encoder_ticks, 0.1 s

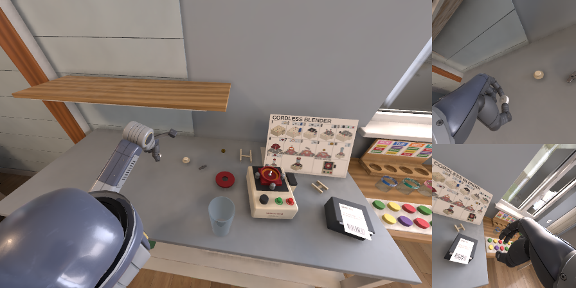R joints 67 64 -44 121 49 -93 27, 478 -318 338, 34 -3 -94, 94 -8 34, 26, tips 15 26 125, 24 68 126, 6 67 125, -10 40 66, -21 39 60. L joints 88 52 -62 104 30 -91 37, 413 519 165, 0 0 -100, -67 -74 0, 7, tips 17 -31 106, 18 -62 108, 6 -45 63, -10 -43 56, -22 -42 50. Torso joints 603. Base. Head 30 39. Camera 107 44 655, 67 38 -64, 50 -87 0
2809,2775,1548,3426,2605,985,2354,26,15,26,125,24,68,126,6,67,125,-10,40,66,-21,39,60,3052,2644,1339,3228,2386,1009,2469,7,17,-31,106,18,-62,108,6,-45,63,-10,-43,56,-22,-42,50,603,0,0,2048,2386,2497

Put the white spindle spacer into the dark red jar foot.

2809,2775,1549,3426,2606,986,2354,27,15,26,125,24,68,126,6,67,125,-10,40,66,-21,39,60,3051,2644,1338,3228,2385,1008,2469,0,17,-35,105,19,-56,105,6,-45,62,-10,-43,55,-22,-42,50,603,-1,0,2060,2385,2497
